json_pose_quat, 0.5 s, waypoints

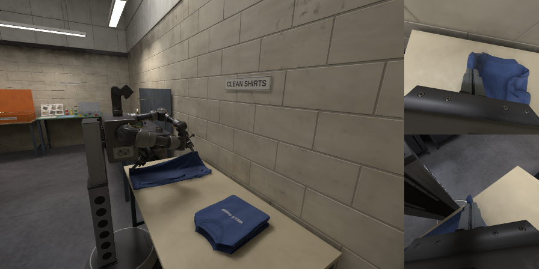R 144 139 76, -59 39 -71, 47 88 9, 4. L 681 93 149, 51 7 -85, -2 -100 -9, 3. Base. Camera -88 -1366 722, 50 83 -24, 86 -51 2
{"right": {"position": [0.144, 0.139, 0.076], "rotation": [0.357, -0.208, -0.901, -0.132], "gripper": 0.004}, "left": {"position": [0.681, 0.093, 0.149], "rotation": [0.043, -0.963, 0.023, -0.266], "gripper": 0.003}, "base": [0.000, 0.000, 0.000]}

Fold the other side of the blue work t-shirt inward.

{"right": {"position": [0.144, 0.130, 0.074], "rotation": [0.361, -0.202, -0.898, -0.149], "gripper": 0.005}, "left": {"position": [0.681, 0.074, 0.138], "rotation": [0.066, -0.962, 0.029, -0.265], "gripper": 0.000}}
